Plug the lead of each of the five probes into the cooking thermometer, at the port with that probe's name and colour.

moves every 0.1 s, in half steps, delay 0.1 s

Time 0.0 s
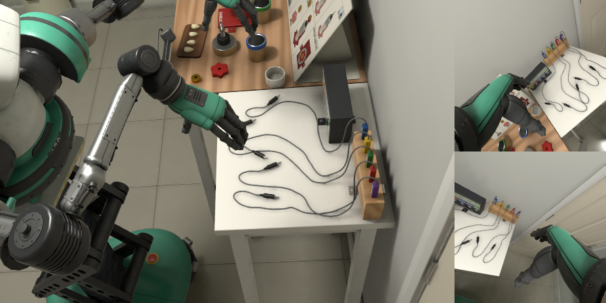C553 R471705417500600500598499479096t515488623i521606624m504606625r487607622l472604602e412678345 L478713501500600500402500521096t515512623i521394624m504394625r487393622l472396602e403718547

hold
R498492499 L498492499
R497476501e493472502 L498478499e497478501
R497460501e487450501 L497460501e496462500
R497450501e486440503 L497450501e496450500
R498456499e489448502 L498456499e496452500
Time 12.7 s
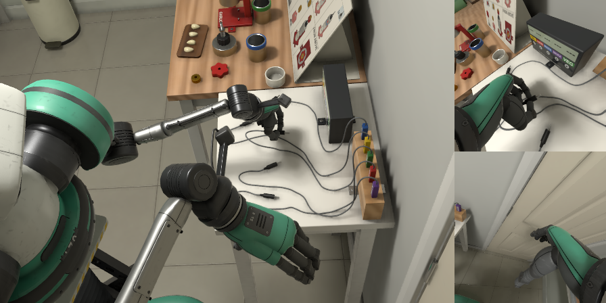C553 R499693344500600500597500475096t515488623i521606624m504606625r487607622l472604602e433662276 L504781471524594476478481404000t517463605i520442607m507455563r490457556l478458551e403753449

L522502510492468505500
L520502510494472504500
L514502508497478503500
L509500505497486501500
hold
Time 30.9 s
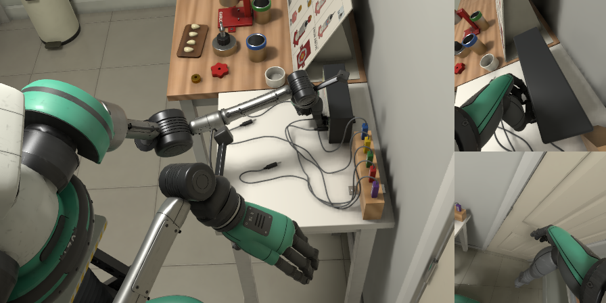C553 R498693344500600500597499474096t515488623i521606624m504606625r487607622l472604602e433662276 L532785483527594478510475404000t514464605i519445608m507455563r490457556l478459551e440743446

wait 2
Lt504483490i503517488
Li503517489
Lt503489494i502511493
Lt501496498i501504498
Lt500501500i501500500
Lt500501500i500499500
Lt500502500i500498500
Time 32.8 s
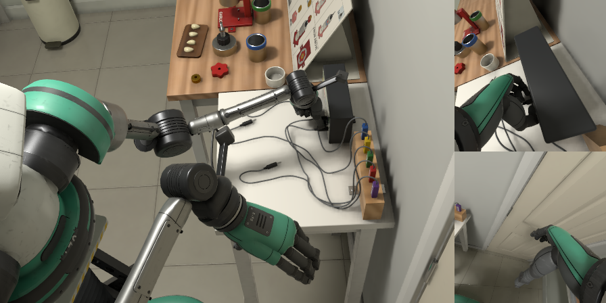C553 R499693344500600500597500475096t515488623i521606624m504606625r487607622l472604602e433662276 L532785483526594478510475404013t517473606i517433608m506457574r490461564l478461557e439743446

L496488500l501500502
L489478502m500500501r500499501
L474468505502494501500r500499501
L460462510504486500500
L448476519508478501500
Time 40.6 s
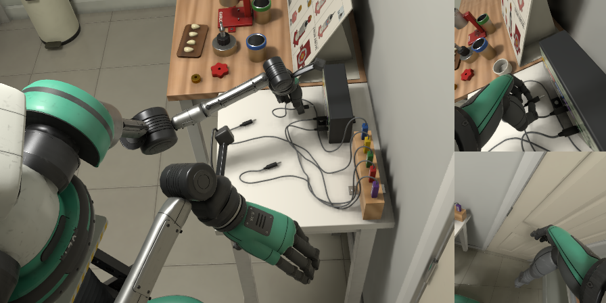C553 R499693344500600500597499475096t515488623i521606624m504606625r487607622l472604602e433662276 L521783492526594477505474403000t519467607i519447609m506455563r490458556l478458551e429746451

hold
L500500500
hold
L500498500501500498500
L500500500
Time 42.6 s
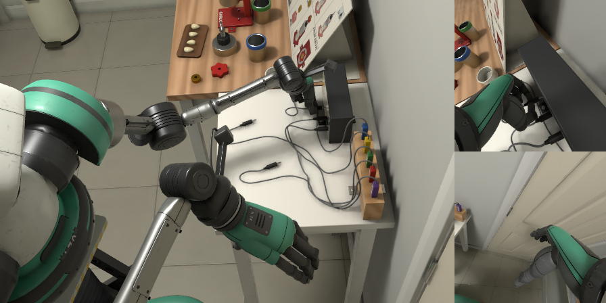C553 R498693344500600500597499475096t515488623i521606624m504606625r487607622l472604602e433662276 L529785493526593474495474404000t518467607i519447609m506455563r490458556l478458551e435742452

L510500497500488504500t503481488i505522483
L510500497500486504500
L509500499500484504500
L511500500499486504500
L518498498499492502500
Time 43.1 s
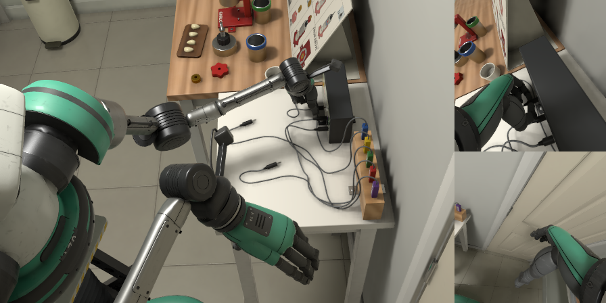C553 R498693344500600500597499475096t515488623i521606624m504606625r487607622l472604602e433662276 L530785493526594477508474404000t517467607i519447610m506455563r490457556l478458551e439741450

L522496498
L529498498
L533500498
L532502495
L534504496
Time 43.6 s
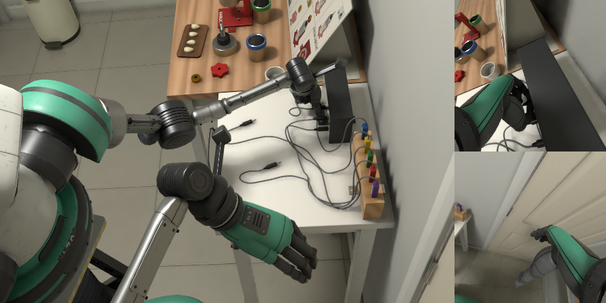C553 R498692344501600500597499475096t515488623i521606624m504606625r487607622l472604602e433662276 L532785493525594477510474404000t514466607i519447610m506455563r490457556l478458551e443738449

L533504498
hold
L531504497
hold
hold
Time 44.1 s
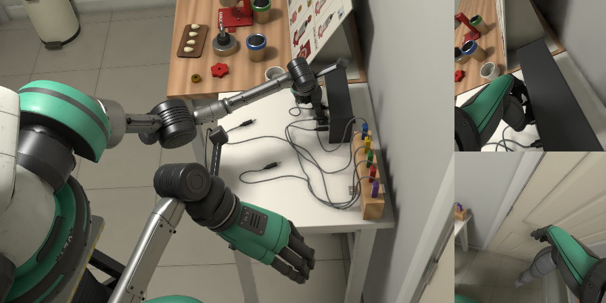C553 R497692344501600500597499475096t515488623i521606624m504606625r487607622l472604602e433662276 L533785493526594478511474404000t512466606i519447610m506455563r490457556l478458551e444738449

L525504497
L519504496
L510504497e495500507
L503502497
L499502497
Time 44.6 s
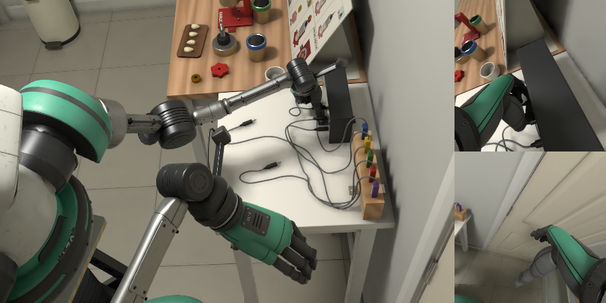C553 R498693344501600500597499474096t515488623i521606624m504606625r487607622l472604602e433662276 L532785493526594478510474404000t514466607i519447610m506455563r490457556l478458551e441739450

L496502499
hold
L499502497
Lt504482487i505522482
hold
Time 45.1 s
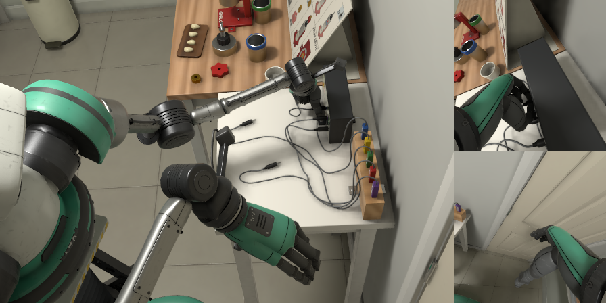C553 R499693344500600500597500474096t515488623i521606624m504606625r487607622l472604602e433662276 L532785492526594477510474404000t516466607i519447609m506455563r490457556l478458551e440740450

Lt503486491i504517487
Lt501495497i501507496
Lt500501500i500500501
Lt500502500i500499500
Lt500502500i500499500
Lt500503500i500498500
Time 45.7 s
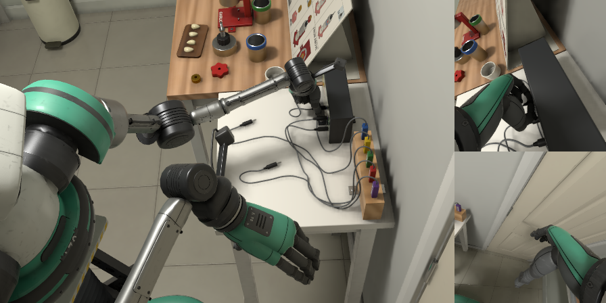C553 R499693344500600500597500475096t515488623i521606624m504606625r487607622l472604602e433662276 L531785493526594477510474404002t516468607i519446610m506455563r490457556l478458551e440740450

Lt500505499i499493499m500500502r500501501l500501501
Lt500509499i498485498m500501506r500500503l500500503
Li499489498m500502507r500502506l501502505
Lt501502500i500495499m500501507r500501503l500501503
Lt501497500m500500505r500503504l501502504
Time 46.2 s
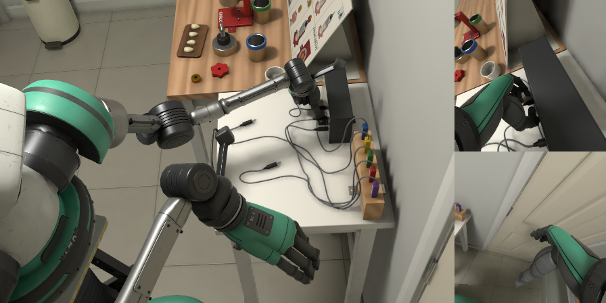C553 R499693344500600500597500475096t515488623i521606624m504606625r487607622l472604602e433662276 L531785492526594477510474404017t516477606i517433608m506457568r490458560l478459554e440740450

Lt501496500i500501500m500499504r500502503
Lr500501504l501501503
Lr500500502
L500496500
L496488500r500499501l500500501
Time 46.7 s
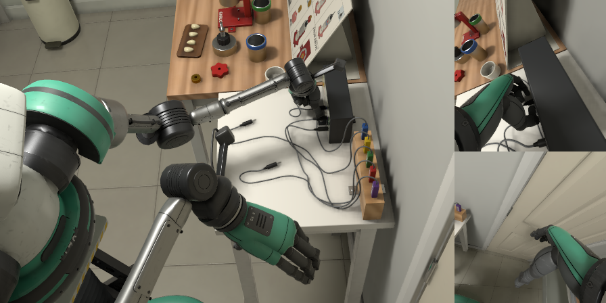C553 R499693344500600500597500475096t515488623i521606624m504606625r487607622l472604602e433662276 L531785492526594477510474404014t517473606i517433608m506456574r490460565l479461559e440740450

L488476498
L472466485503496499500
L456464468506494500500
L443476448509490499500
L436492431511488498500
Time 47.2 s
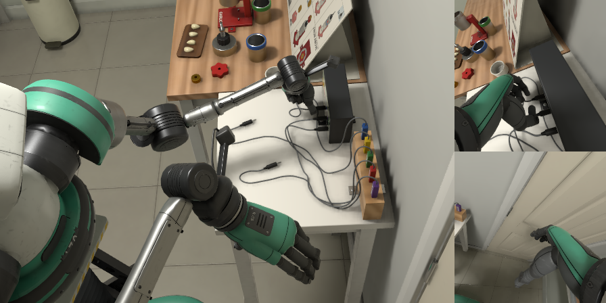C553 R499693344500600500597500475096t515488623i521606624m504606625r487607622l472604602e433662276 L526779489527594480512476404013t517473606i517433608m506456574r490460566l479461560e435743451

L433502423513486499500
L432502421513486501500e438534472
L432502421511486500500e442528474
L432502421511486500500e444526472
L432504421513486499500
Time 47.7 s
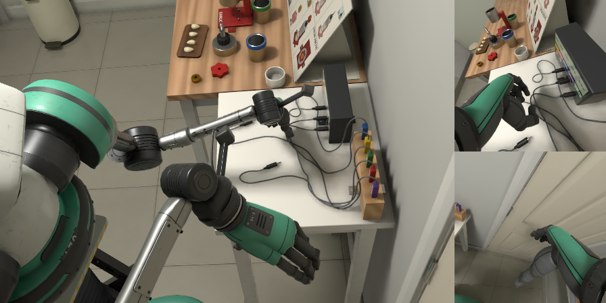C553 R499693344500600500597500475096t515488623i521606624m504606625r487607622l472604602e433662276 L508778470530595495524488404013t517473606i517433608m506456574r490460566l479461560e418754443

L433502423513486499500
L436502426511486500500
L442502433511486500500e462512460
L457502449508490501500e472508468
L474502467504494500500e484506481
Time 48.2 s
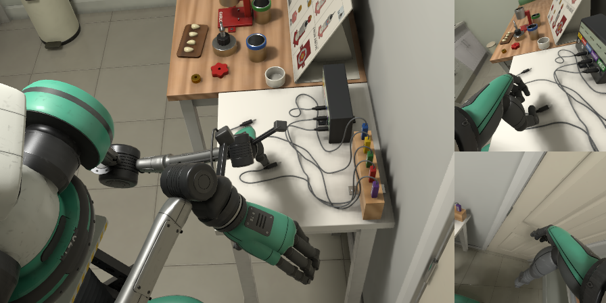C553 R499693344500600500597500475096t515488623i521606624m504606625r487607622l472604602e433662276 L489778450531594512537499407013t517473606i517433608m506456574r490460566l479461560e403759433

L487502484e493504491
hold
hold
hold
hold
L511510504499502504500
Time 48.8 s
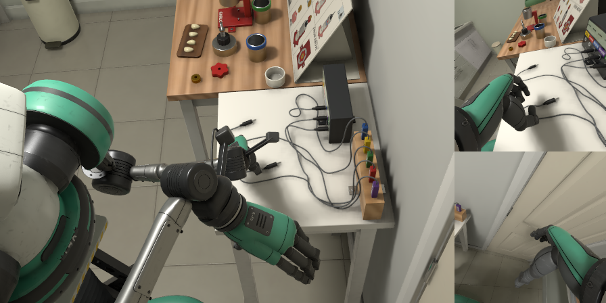C553 R499693344500600500597500475096t515488623i521606624m504606625r487607622l472604602e433662276 L487778447531594513539500408013t517473606i517433608m506456574r490460566l479461560e402760432

L522522509498502506500
L539538517496504509500
L548550520496504511500
L537550516496504509500
L517544506
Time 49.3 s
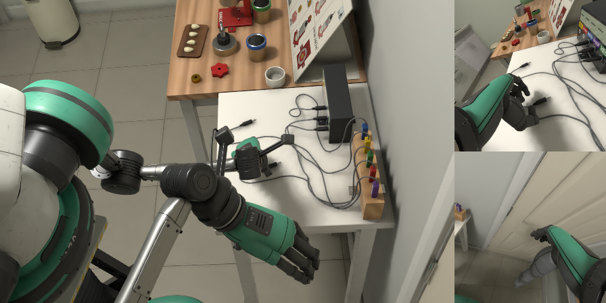C553 R499693344500600500597499475096t515488623i521606624m504606625r487607622l472604602e433662276 L494786450525596511536501407013t517473606i517433608m506456574r490460566l479461560e409759431

L504532501
L498520499
L498508499
hold
hold
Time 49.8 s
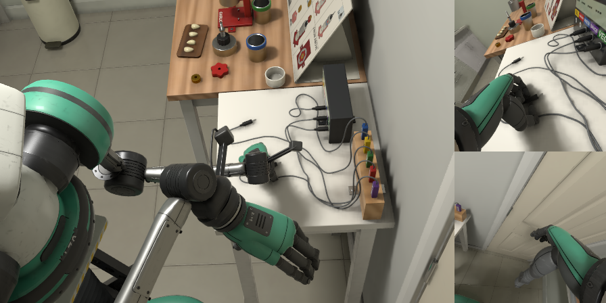C553 R499693344500600500597500475096t515488623i521606624m504606625r487607622l472604602e433662276 L496793451524597509535500406013t517473606i518434608m506456574r490460566l479461560e410759431

Lt500498500i500503500
Lt500495500i500505500
hold
Li501505501
Li501505501
Lt500498500
L500504500t500498500i500505500
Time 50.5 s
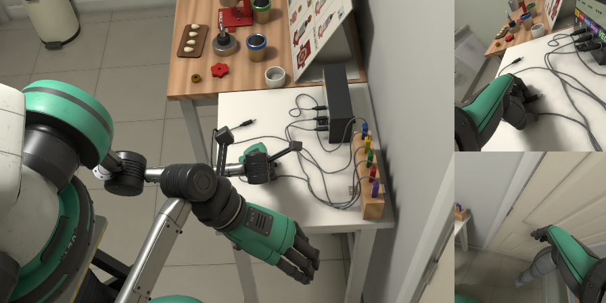C553 R499693344500600500597500475096t515488623i521606624m504606625r487607622l472604602e433662276 L496793451524597510535501406005t518468606i519440608m506456574r490460566l479461560e410759431

Lt500497500i500505500
Lt500501500i499500500
Lt500497499i500503498m500500499r500500499l500500499
Lt500494497i501506496m500500497r500500497l501500497
Lt501491496i502509495
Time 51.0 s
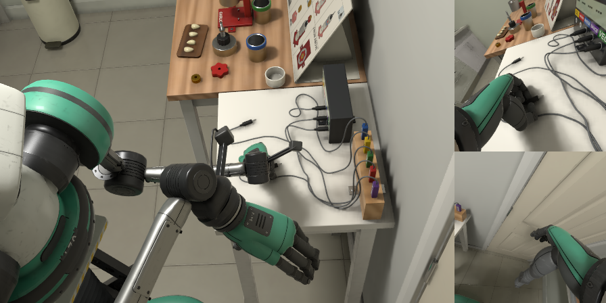C553 R499693344500600500597500475096t515488623i521606624m504606625r487607622l472604602e433662276 L496794451524597510535501406002t518466606i519443607m506456574r490460565l479461559e410759431

Lm500500497r500500497l501499497
Lt501491497i502509496m500500497r500500497l501499497
Lm500500497
Lt501491496m500500497r500500497l500500498
hold
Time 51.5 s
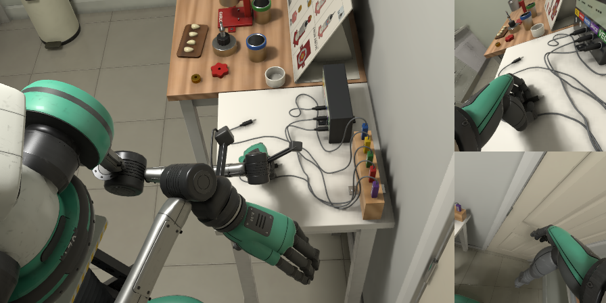C553 R499693344500600500597500475096t515488623i521606624m504606625r487607622l472604602e433662276 L496794451524597509535500406000t518465605i520444607m506456569r490460561l479460555e410759431

Lm500500497r500499497l500500498
hold
L500494500m500500497l500499498
L500480500r499499498
L499458502t501493497i500508496m500499498e508496512
L502444505t500496498i499505497l500499499
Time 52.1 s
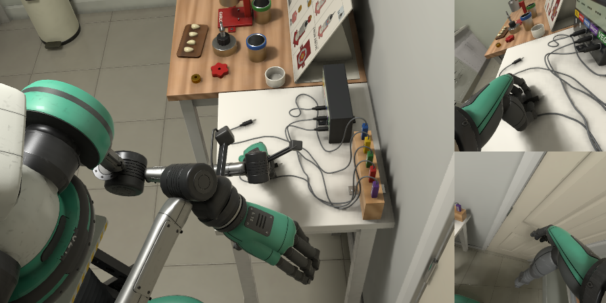C553 R499693344500600500597500475096t515488623i521606624m504606625r487607622l472604602e433662276 L496792451524597509535500406000t518465606i520444607m506456564r490459557l479460552e410759431

L511442528496504500500t500497499i499504498m500499499r500498499
L520450555492510499500
L528472577490514498500r500499500
L534492590488516498500e514484542
L537502595486516497500t501496498e515482544
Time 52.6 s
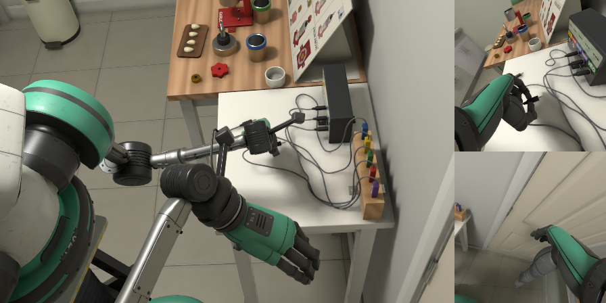C553 R499693344500600500597500475096t515488623i521606624m504606625r487607622l472604602e433662276 L501779464524597501528494404001t517466606i519444608m506455563r490457556l478459551e415756439

L537502595486516497500t500494497i501506497e519480541
L535502594487516495500i501507496e522476538
L535502594487516495500t501492496i502508496e526472540
L537502595486516497500i502508495
L540506592488516498500t501490495i502509495
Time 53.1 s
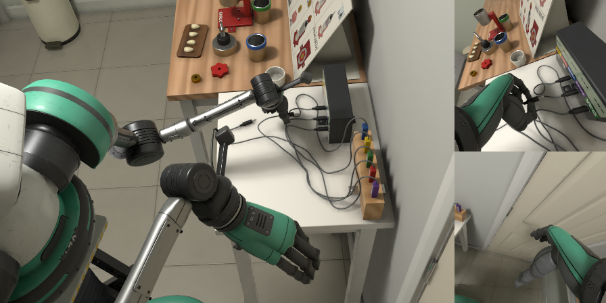C553 R499693344500600500597499475096t515488623i521606624m504606625r487607622l472604602e433662276 L510780486526596486514482403001t517465606i519445608m506455563r490457556l478459551e420751448

L547514569493512497500
L552522543495506496500i501510495
L544522519
L531516503
L515508499502500501500
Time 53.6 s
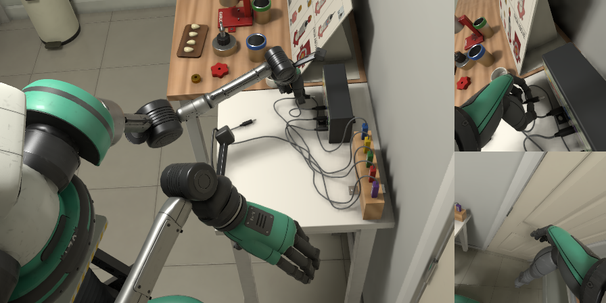C553 R499693344500600500597499475096t515488623i521606624m504606625r487607622l472604602e433662276 L522784501526593476505474404000t517465606i521445608m506455563r490457556l478459551e433742454

Li499508495
L500500500t502494497i499505497
Lt502495498i500504498
hold
hold
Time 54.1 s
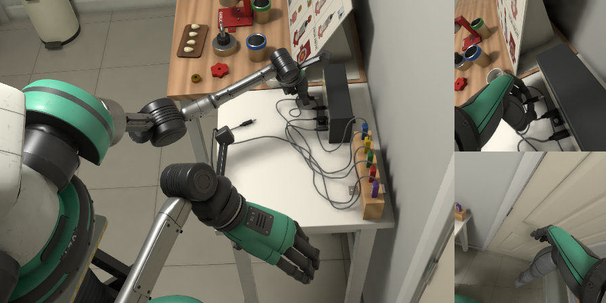C553 R499693344500600500597500475096t515488623i521606624m504606625r487607622l472604602e433662276 L524785501526594476505474403001t517465606i520444608m506455563r490457556l478459551e435741454

L501500498i500505497
hold
hold
hold
L506500500500496500500
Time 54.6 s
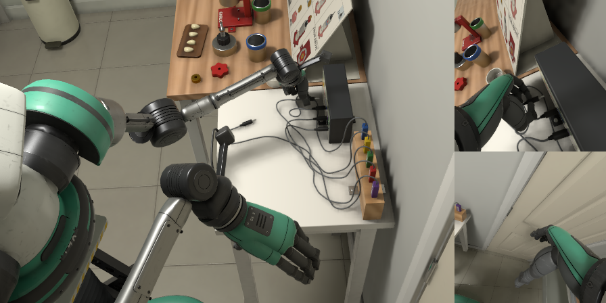C553 R499693344500600500597500475096t515488623i521606624m504606625r487607622l472604602e433662276 L524785501526594477505474403001t517466606i519445608m506455563r490457556l478459551e435741454

L515498501499492502500
L519498501499492502500
L517498500
L515498499
L511498500
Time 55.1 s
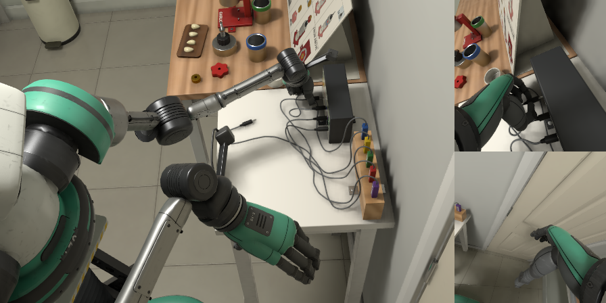C553 R499693344500600500597500475096t515488623i521606624m504606625r487607622l472604602e433662276 L528785501526594477510474404001t517466606i519445608m506455563r490457556l478459551e439738453

L506498500
Lt501494497i501506497
L504500500t501493497i501507496
Lt501492496i501508495
Lt502491496i502509495
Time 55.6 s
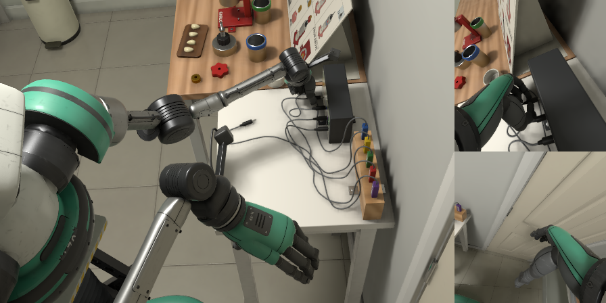C553 R498693344500600500597499475096t515488623i521606624m504606625r487607622l472604602e433662276 L529785502526594477510474404001t516465606i519444608m506455563r490457556l478459551e441737453

Lt502489495i502510494
Lt503484491i503515490m500500501l500500501
L507498498t504481488i504518487
Lt504481488
L509498499i504519487m500500499
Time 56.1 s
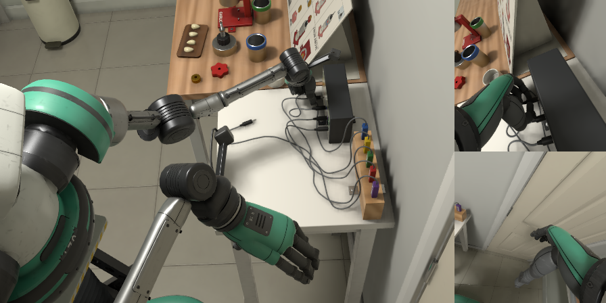C553 R498693344500600500597499475096t515488623i521606624m504606625r487607622l472604602e433662276 L529785501526594477510474404000t516464606i519445608m506455563r490457556l478459551e441737453

L511500500l500500499
L511500500
L509498499
L511498498
L518498498
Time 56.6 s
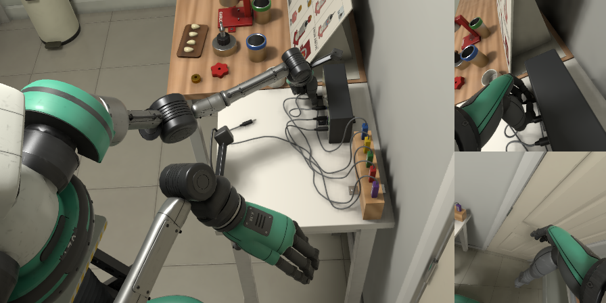C553 R498693344500600500597499475096t515488623i521606624m504606625r487607622l472604602e433662276 L530785502526594477510474404000t515464606i519445608m506455562r490457556l478459551e443736452

L522496498
L527494495
L532496495
L536498496
L534502496
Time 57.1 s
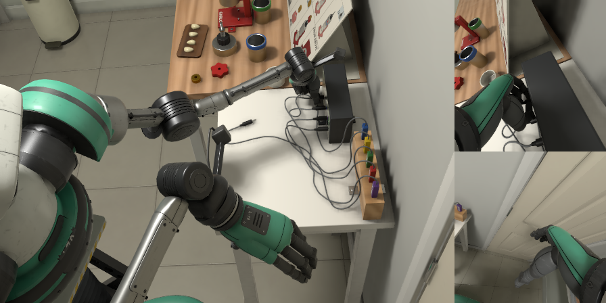C553 R498692344501600500597499475096t515488623i521606624m504606625r487607622l472604602e433662276 L532785501526594477511474404000t513464605i519445608m506455562r490457556l478459551e445734452

L533502498
hold
hold
hold
L523502496
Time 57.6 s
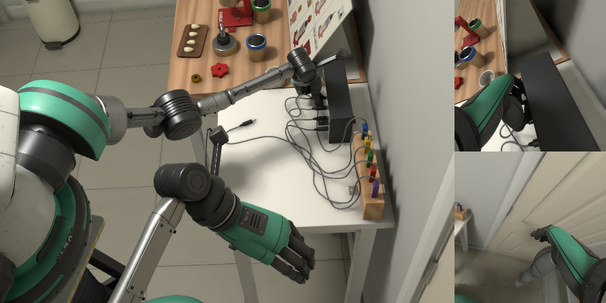C553 R497692344501600500597499475096t515488623i521606624m504606625r487607622l472604602e433662276 L533785501526594478511474404000t511463604i519445608m506455562r490457556l478459551e447733451

L518500498
L510500497
L503500499
L501500498
L498500499
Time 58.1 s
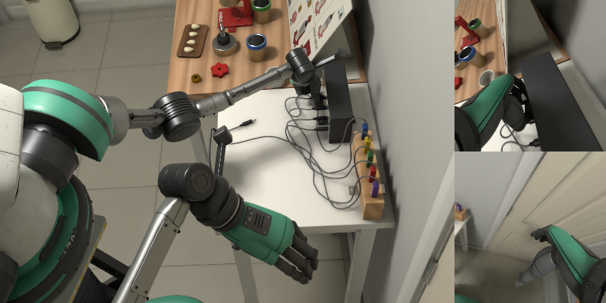C553 R498693344500600500597499474096t515488623i521606624m504606625r487607622l472604602e433662276 L533785501527594478510474404000t513464605i519445608m506455562r490457556l478459551e444735452

L498500499
hold
hold
Lt504487493i503513492
Lt501495498i501505498
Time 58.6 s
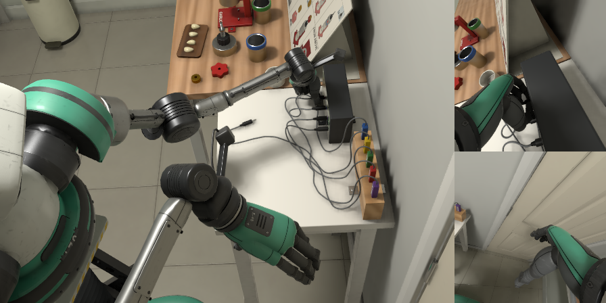C553 R499693344500600500597500475096t515488623i521606624m504606625r487607622l472604602e433662276 L532785501526594477510474404000t514464605i519445608m506455562r490457556l478459551e444736452

Lt500501500i500499500
Lt500501500
Lt500502499i500499499
Lt500503500i500498500
Lt501506500i499493500m500501502r500501501l500501501
Lt502510501i499489500m500501506r500500503
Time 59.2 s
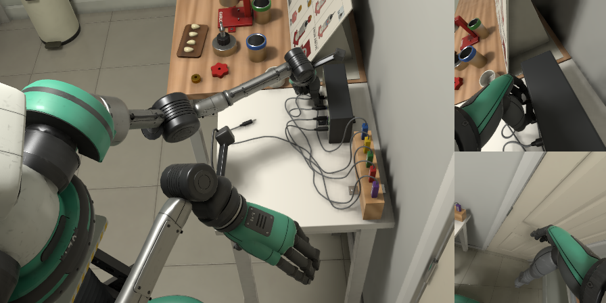C553 R499693344500600500597500475096t515488623i521606624m504606625r487607622l472604602e433662276 L532785501526594477510474404004t514468605i519442608m506455562r490457556l478459551e444735452

Lt503506501i499492500r500501505l501501504
Lt502501501i499497500m500500506r500501503
Lm500500506r500503504l501501506
Lt501498500m500500505r500501504
Lr500501505l501501504
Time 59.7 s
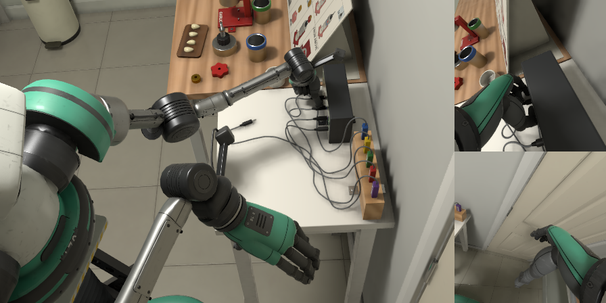C553 R499693344500600500597500475096t515488623i521606624m504606625r487607622l472604602e433662276 L532785501526594477510474404014t517474607i517433608m506456571r490459561l478460555e444736452

Lr500500502
L498496499m500500501r500500502
L494486498
L488476498
L470468495502498501500
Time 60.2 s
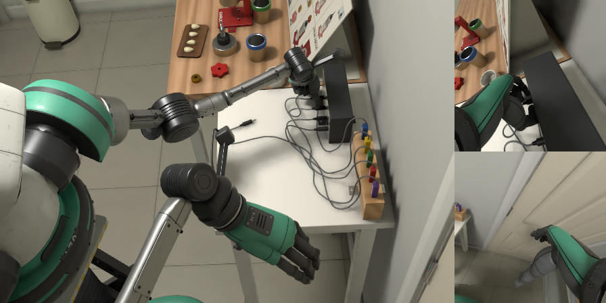C553 R499693344500600500597500475096t515488623i521606624m504606625r487607622l472604602e433662276 L531783501526594477510474404013t517472606i517433608m506456574r490460566l479461559e442736453

L449464489504494500500
L426478480509492499500
L409494474511488498500e410552496
L402500471513486499500
L401500473513486499500
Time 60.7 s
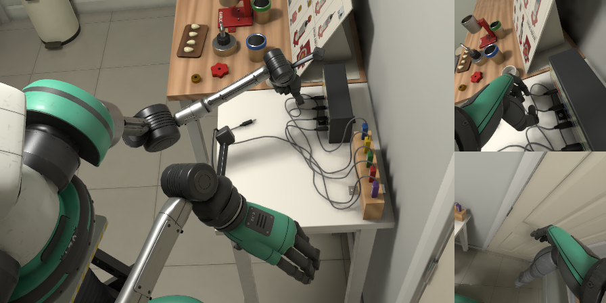C553 R499693344500600500597500475096t515488623i521606624m504606625r487607622l472604602e433662276 L516778498528595485516480403013t517472606i517433608m506456574r490460566l479461559e427746452

L402502471513486501500
L402504471513486501500
L402504471513486499500
L402502471511486498500e408512471
L407502473511486500500e414506474
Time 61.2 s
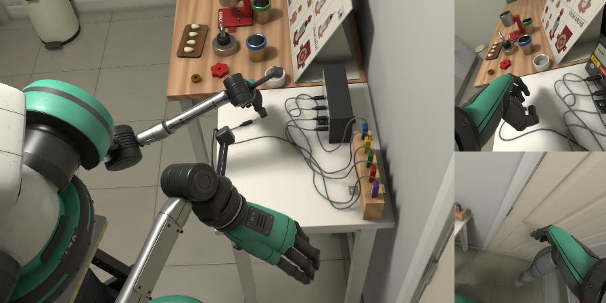C553 R499693344500600500597500475096t515488623i521606624m504606625r487607622l472604602e433662276 L490778491531595501528492404013t517472606i517433608m506456574r490460566l479461559e402755446

L417502475511486500500e423500473
L439504481508490501500e442498478
L462502488504494500500e461492496
L483502494502498501500e480494507
hold
